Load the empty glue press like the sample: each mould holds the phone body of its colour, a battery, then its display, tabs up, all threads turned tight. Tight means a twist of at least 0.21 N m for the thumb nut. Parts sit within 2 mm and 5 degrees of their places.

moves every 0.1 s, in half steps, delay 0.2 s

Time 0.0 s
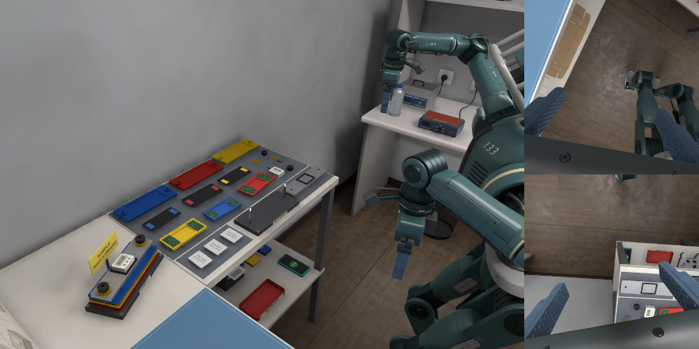C533 R609636571499600500464500407110e680594593 L580655406500600500536500593110e623611346

hold
B503501501
B510503505
B520505510
B530508515
B540510519
B547512523
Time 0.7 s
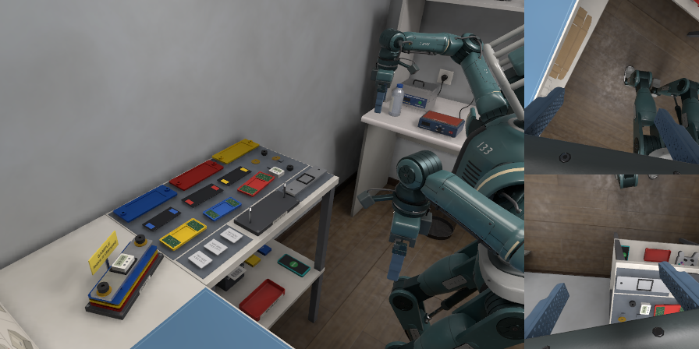C533 R604636570499600500465500406110e674594594 L577654405500600500535500594110e621611346

B553514526
B558516528
B562517530
B564518532
B564518532
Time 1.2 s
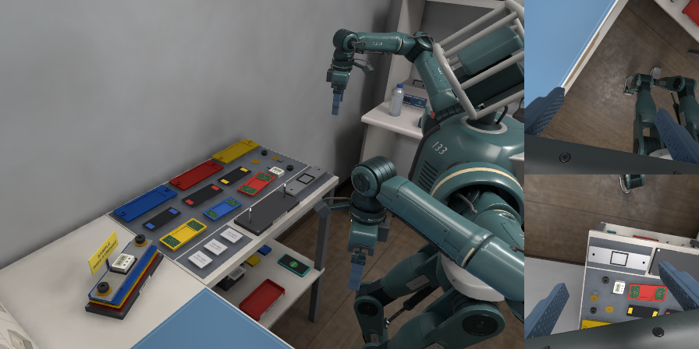C533 R562636565499600500475500403110e635594596 L552654398500600500525500597110e604611344

B563518531
B560517530
B555515527
B549513524
B543511521
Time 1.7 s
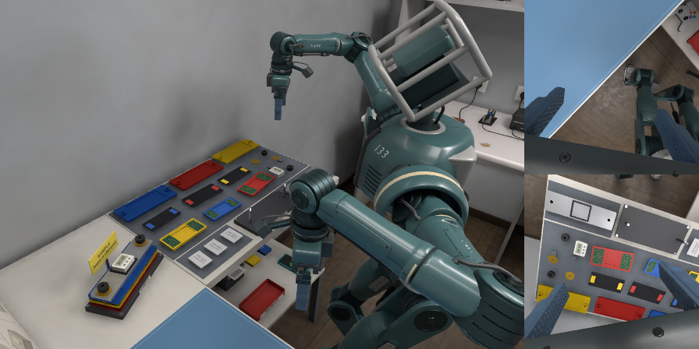C533 R515636553500600500487500401110e584594592 L525655386501600500514500599110e583611338

B535509517
B526507513
B515504508
B506502503
hold
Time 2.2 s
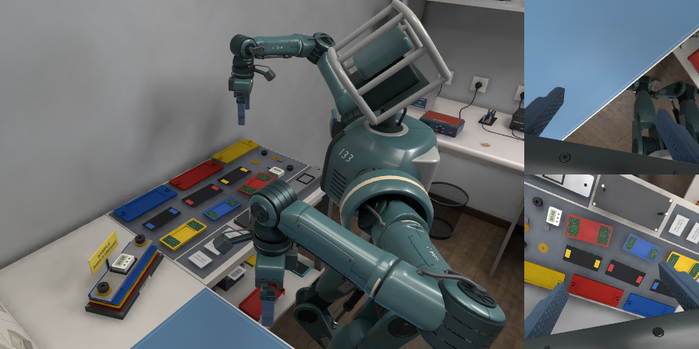C533 R489636544500600500494500400110e552594587 L510655378501600500507500600110e571611334

hold
hold
hold
R486516508500518500491
R471534519500538500500
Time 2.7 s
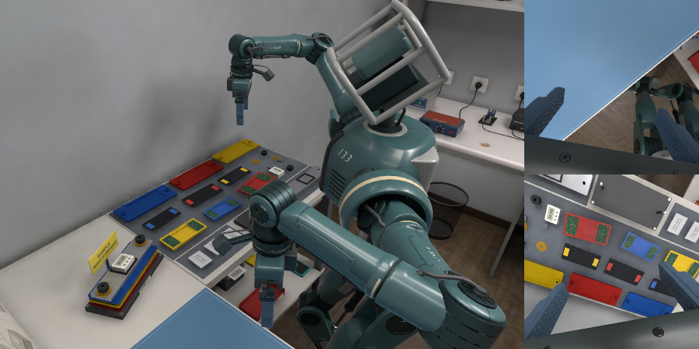C533 R489636543499600500494500400110e550594586 L510655377500600500507500600110e570611333

R459550528500554500500
R449558533500566500500e474522499
R446562535500570500500e469526498
R446564535501570502500e467532499
R449562535501570502500e468528497
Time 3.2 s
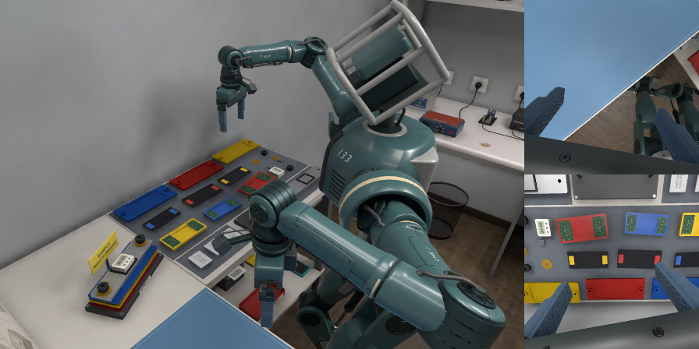C533 R479647550500600500450500413101e546597586 L510655377500600500507500600110e570611333

R449562535501570502500e467524492
R446560535501570502500e463530490
R446562535500572500500e460532487
R446562535500572500500
R446562535501570502500
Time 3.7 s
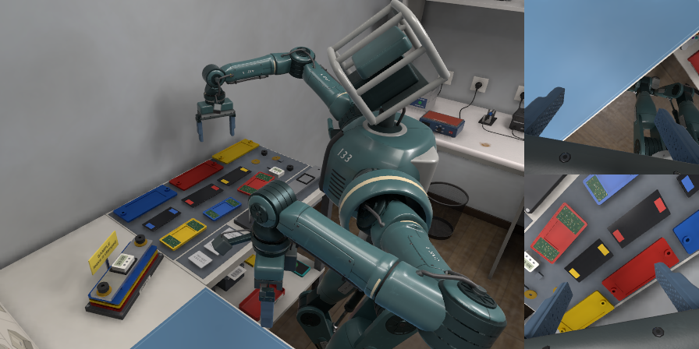C533 R464665559500600500407500464101e536605585 L510655377500600500507500600110e570611333

R448562534501570502500
R449558533501570502500
R454552529501570502500
R461546524501566502500
R467550522501552502500
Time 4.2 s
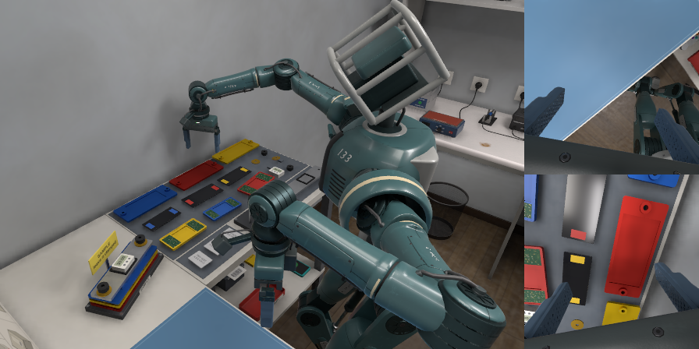C533 R449682569500600500405500531101e524613578 L510654377500600500507500600110e570611333

R468556521501536502500
R476554515500518500500
R488544507
R495524504
hold
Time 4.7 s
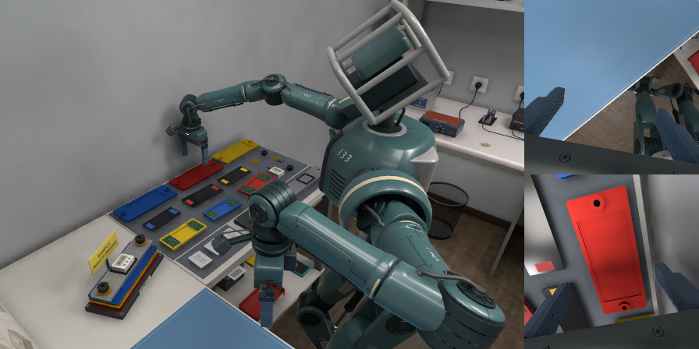C533 R441696574501600500422501563101e515624570 L510655377500600500507500600110e570611333

R500500500
hold
hold
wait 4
R500524497
R498548494500500503500
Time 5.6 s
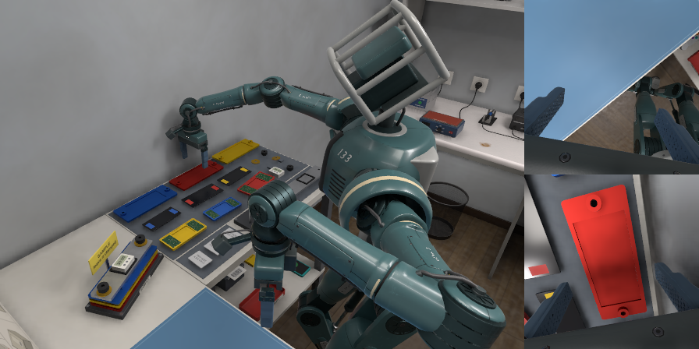C533 R441698574500600500422500563101e514626569 L510655377500600500507500600110e570611333

R498554494
R499542496500498500500
R499534498
R499528498
R499514498
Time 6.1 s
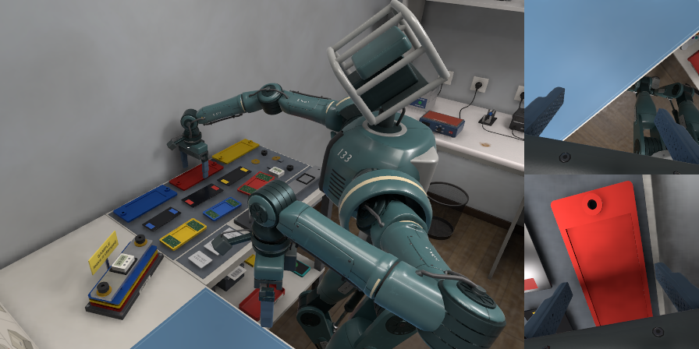C533 R441709573500600500422500562101e513631568 L510654377500600500507500600110e570611333

R500504500
hold
R500500500500500500478
hold
hold
hold
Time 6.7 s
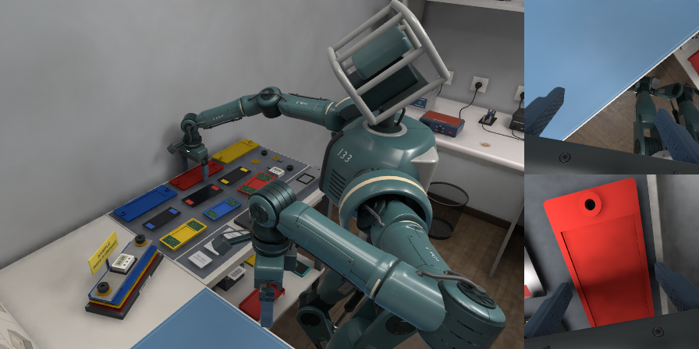C533 R440712573500600500422500562097e512634567 L510655377500600500507500600110e570611333

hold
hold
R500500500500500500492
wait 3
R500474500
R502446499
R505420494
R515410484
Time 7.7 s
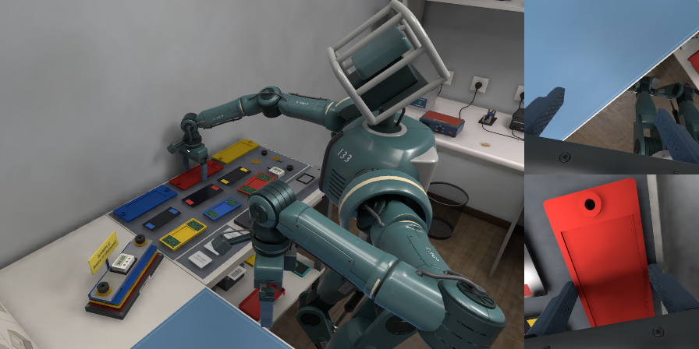C533 R441711573500600500422500562086e512632567 L510655377500600500507500600110e570611333

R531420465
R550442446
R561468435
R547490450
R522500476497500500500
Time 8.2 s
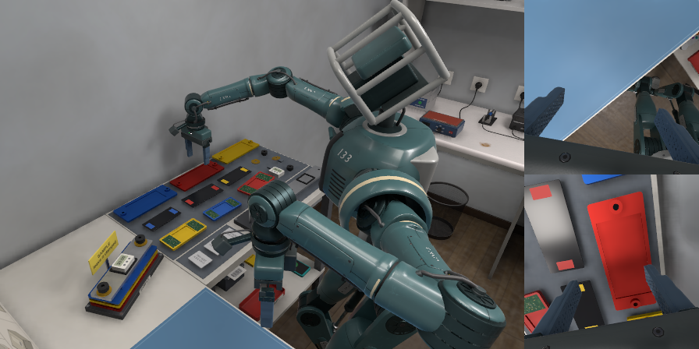C533 R447690565499600500422499562078e520618576 L510655377500600500507500600110e570611333

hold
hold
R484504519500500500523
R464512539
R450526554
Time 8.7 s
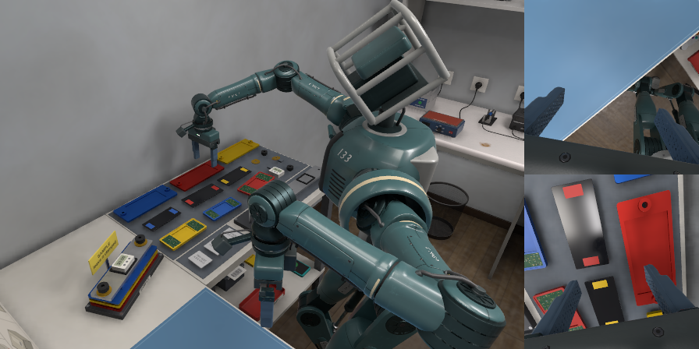C533 R454688559499600499422500562078e525615579 L510655377500600500507500600110e570611333

R447538557
R463540540
R483536520
R493522508
hold
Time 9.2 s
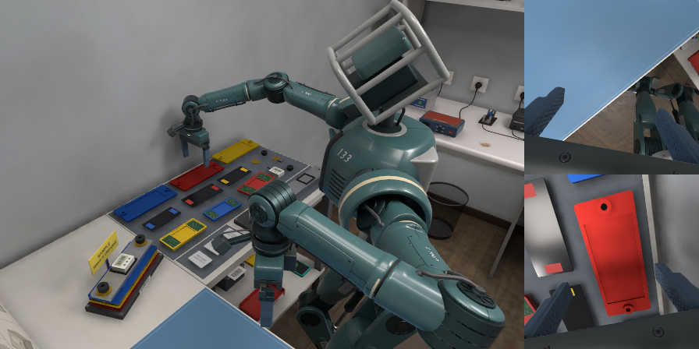C533 R442695571499600499422500562101e516624572 L510655377500600500507500600110e570611333

hold
R500500500
hold
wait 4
R499526498
R497550500
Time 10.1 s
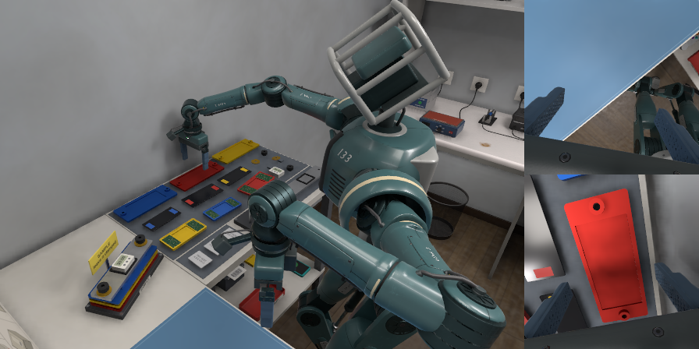C533 R441698572499600499422500562101e515626571 L510655377500600500507500600110e570611333

R499552498500500497500
R499542498
R500532500
R500524500
R500514500
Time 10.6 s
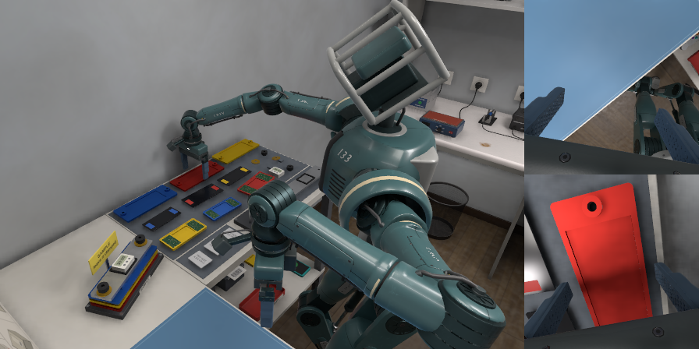C533 R441710572500600499422501562101e513632568 L510655377500600500507500600110e570611333

hold
R500500500
R500500500500500500478
hold
hold
hold
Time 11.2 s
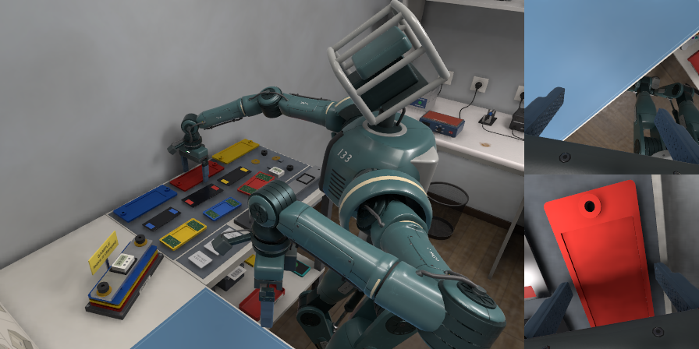C533 R441712572500600499422500562096e513634568 L510655377500600500507500600110e570611333

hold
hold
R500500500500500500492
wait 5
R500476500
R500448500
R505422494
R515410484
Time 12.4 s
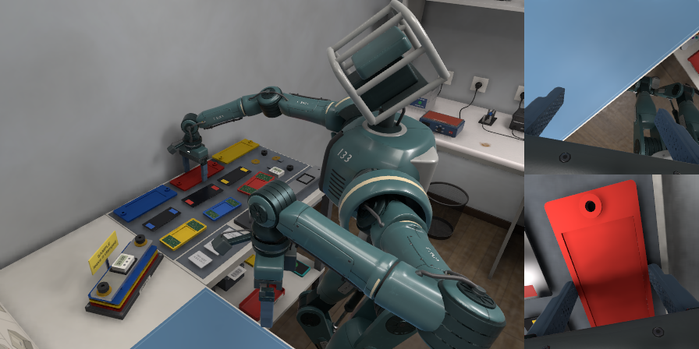C533 R441711572500600499422501562086e513633568 L510655377500600500507500600110e570611333

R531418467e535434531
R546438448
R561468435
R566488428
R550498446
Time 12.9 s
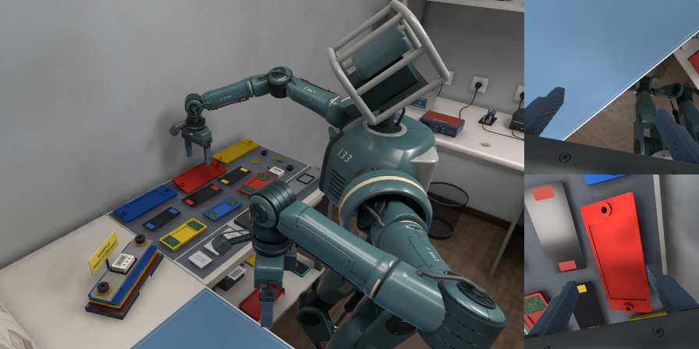C533 R448690565499600500422500562079e520618576 L510655377500600500507500600110e570611333

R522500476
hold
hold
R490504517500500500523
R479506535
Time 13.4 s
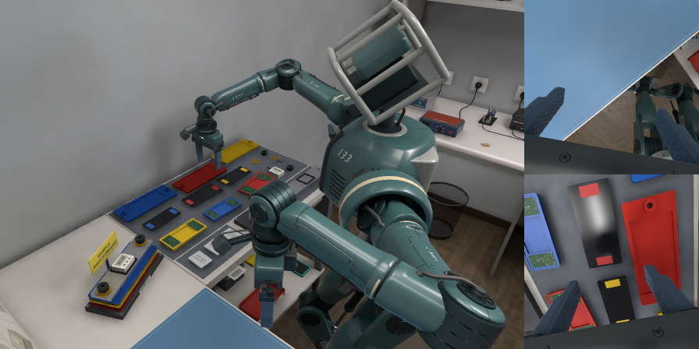C533 R458688554500600500422500562078e526614580 L510655377500600500507500600110e570611333

R470512554500498500500
R465518563
R465528561
R471536551
R481536534
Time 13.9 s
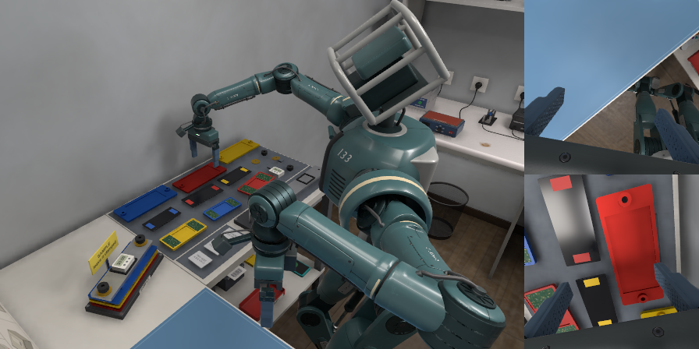C533 R451691565500600500421500562101e523618579 L510655377500600500507500600110e570611333

R491528514
R498516504
hold
hold
R500500500
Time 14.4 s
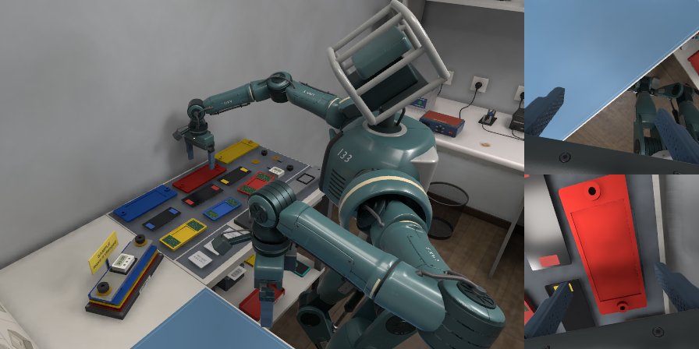C533 R447699573500600499421500562101e520624576 L510654377500600500507500600110e570611333

R500504500500498500500
R499524498
R498546497498500501500
R499550498
R500540500
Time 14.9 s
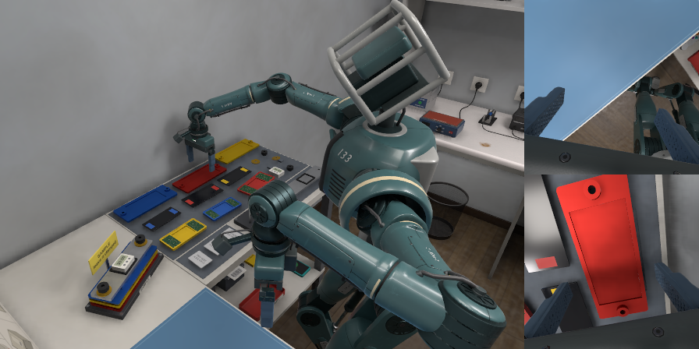C533 R447701573500600500421500561101e519625576 L510655377500600500507500600110e570611333

R500532500
R500526500
R499514498
hold
R500500500
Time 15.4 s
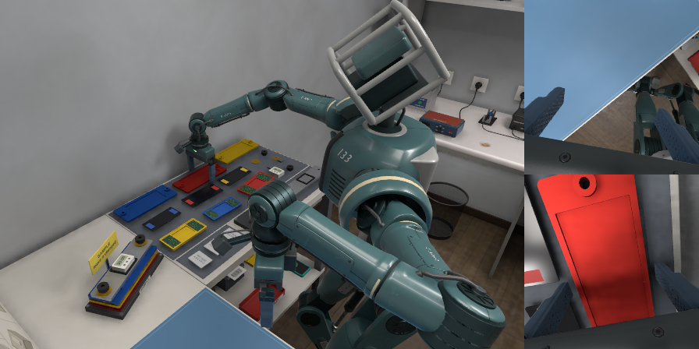C533 R447712572499600499421500561101e518631575 L510655377500600500507500600110e570611333

R501500502500500500478
hold
R500500500
hold
hold
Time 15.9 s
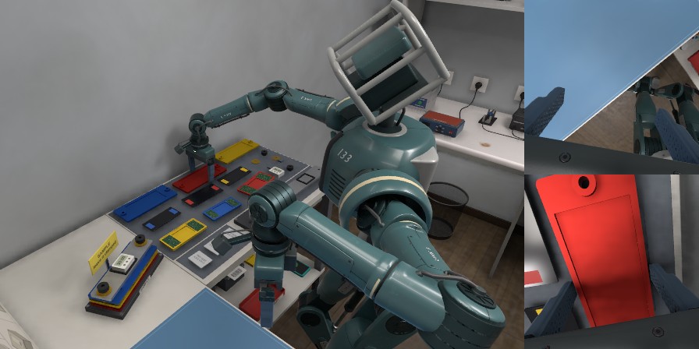C533 R447712572499600499421500561090e518631574 L510655377500600500507500600110e570611333

hold
R500500500500500500492
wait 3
R499472498
R500442497
R507416490e518446514
R520404480
R539416459
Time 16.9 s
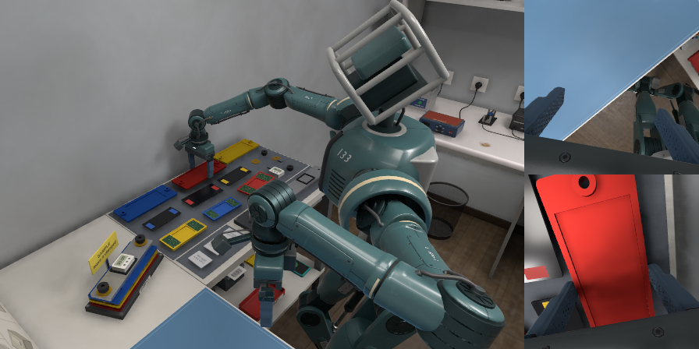C533 R447706572499600499421500561086e519628576 L510655377500600500507500600110e570611333

R556446438
R568472427
R572488422
R574496418
R575500420499502498500e523504518
